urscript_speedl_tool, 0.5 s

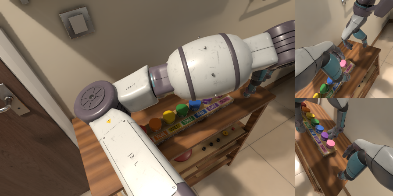R 386 505 561, 0 100 0, -84 0 54, 62, tips 21 16 153, 30 99 155, 5 99 154. L 292 449 454, 0 100 0, 3 0 -100, 63, tips 22 -16 153, 30 -100 154, 6 -99 154. Camera 609, -8 73 68, 99 11 0

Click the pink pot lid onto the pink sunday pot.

halt
